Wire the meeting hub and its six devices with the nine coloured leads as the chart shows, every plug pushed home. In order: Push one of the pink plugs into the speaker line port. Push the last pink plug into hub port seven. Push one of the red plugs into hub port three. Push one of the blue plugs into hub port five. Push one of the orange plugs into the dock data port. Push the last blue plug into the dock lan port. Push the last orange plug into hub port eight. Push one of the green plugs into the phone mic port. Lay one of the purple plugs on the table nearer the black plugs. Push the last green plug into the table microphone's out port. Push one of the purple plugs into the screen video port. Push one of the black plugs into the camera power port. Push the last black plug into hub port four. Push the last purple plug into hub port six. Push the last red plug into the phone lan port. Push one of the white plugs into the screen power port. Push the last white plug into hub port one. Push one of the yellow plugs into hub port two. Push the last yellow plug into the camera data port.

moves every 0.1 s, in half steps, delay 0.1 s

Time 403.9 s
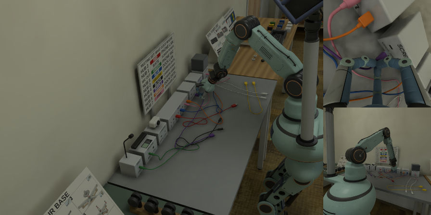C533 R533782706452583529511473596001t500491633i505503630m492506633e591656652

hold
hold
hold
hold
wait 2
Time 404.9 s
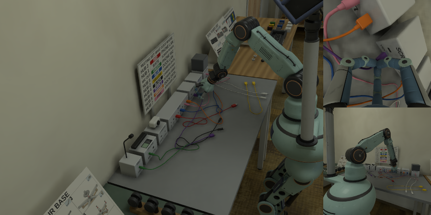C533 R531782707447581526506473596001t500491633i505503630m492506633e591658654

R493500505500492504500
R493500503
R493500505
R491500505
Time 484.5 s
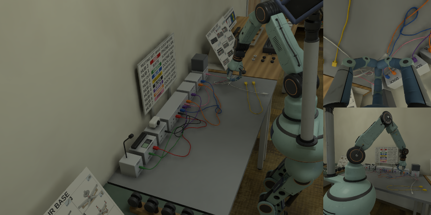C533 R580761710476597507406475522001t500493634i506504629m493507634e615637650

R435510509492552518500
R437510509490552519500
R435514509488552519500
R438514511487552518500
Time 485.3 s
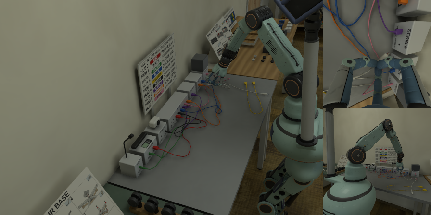C533 R553768714461591516458467585001t500493634i506504629m493507634e604646654

R452526509486544514500
R459526509488538513500
R466528506487534511500
R472530506489530511500
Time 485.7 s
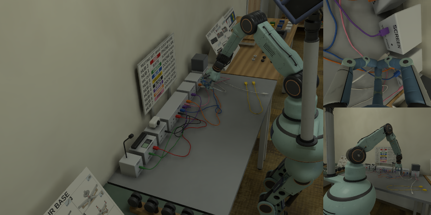C533 R543774716457589518489475596001t500493634i506504629m493507634e599653656

R476530505490524508500
R481530505493518505500m515488486
R489530504494512502500t500509494i495497497m511490490
R493524503
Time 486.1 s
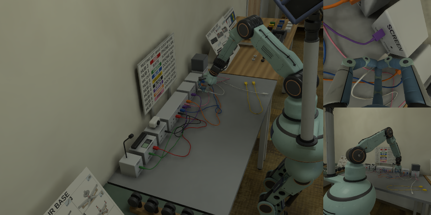C533 R539780717457588519504481598001t500493634i506504629m493507634e596658658

R496516501
R498508501i495496496
hold
hold
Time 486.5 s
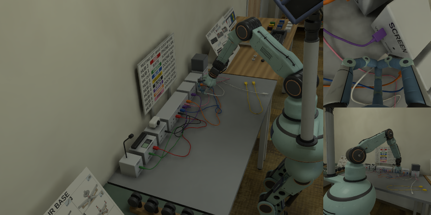C533 R539783717456588519504481598001t500493634i506504630m493507634e595660659

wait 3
R494498502
R491498505499500498500
R489498506499500496500
R489498506499500496500
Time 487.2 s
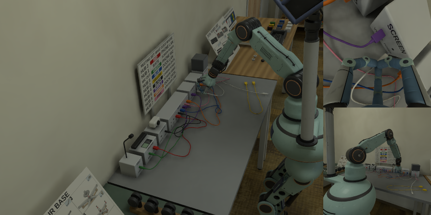C533 R538783718457588519504481598001t500493634i506504630m493507634e594661659

R489498504
R491498504
R491498504
R489500506
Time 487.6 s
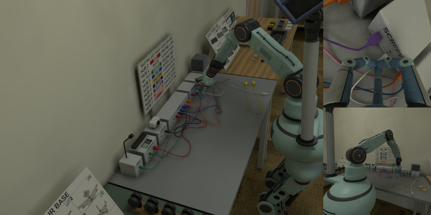C533 R535782719458589518504482598001t500493634i506504630m493507634e593662659

hold
Rt500510493i494496496m512490489
Rt500511492i493495495m513489488
R498500501t500512491i492495493m514488486
Ri491494493m515488486
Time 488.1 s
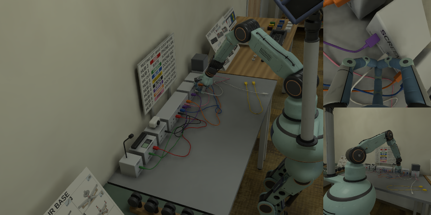C533 R534782719458589518504482598001t500493634i506504630m493507634e593662659

hold
R497500503
R493500505
R489500506
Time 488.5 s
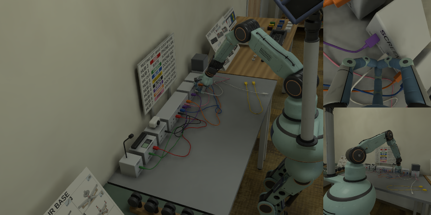C533 R534782719458589518504482598000t500493634i506504630m493507635e593663659

R488500507
R486500507
R486500507
R486500507
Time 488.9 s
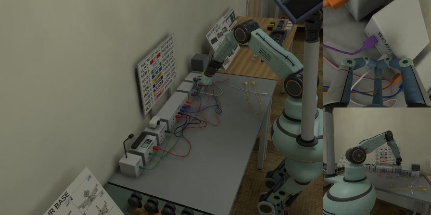C533 R533782720458589518504482598000t500492634i505503630m493507635e592663659

R484502508
R498502501
hold
hold
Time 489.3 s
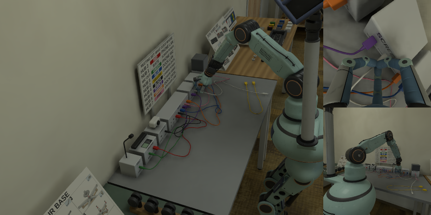C533 R533782720458589519504481598000t500492634i505503630m492507635e593663659

hold
hold
hold
R500502500499498498500
R502502499
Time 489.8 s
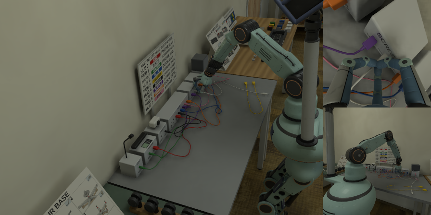C533 R533782720458589518504481598000t500492634i505503630m493507635e593663659

hold
hold
Rt500510493i495497496m512490490
hold
R502504499
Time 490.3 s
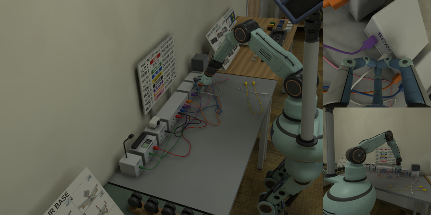C533 R533782720458589518503481598000t500493634i506504630m493507635e593663659

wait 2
Rt500510493i494496495m512490489
Rt500511492i492495494m513489487
Rt500512491i491494493m515488486
Rt500510493i494496495m511490489
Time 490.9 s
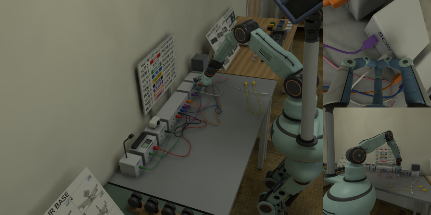C533 R533782720458589518503481598000t500493634i506504630m493508635e593663659

Rm512490489
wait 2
Rt500509493i495496496m511490490
Rt500503495i499499498m505494493
Rt500495498i505502501m497498496
Rt500491499i508504502m493501497
Rt500492500i508505504m492501499
